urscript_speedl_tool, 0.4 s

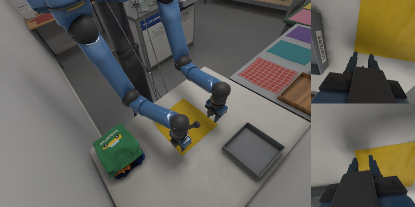R 6 739 299, -2 100 1, -62 -2 78, 34. L 198 738 447, -1 100 2, -62 -2 79, 34. Base. Camera 796, -13 78 61, 99 16 0

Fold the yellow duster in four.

speedl(in_tool([-0.006, -0.055, 0.049, -0.16, 0.00, 0.00]), a=5) # right
rq_move(163) # right
speedl(in_tool([0.017, -0.060, 0.049, -0.15, 0.01, 0.00]), a=5) # left
rq_move(162) # left
set_base([0.000, 0.000, 0.000])
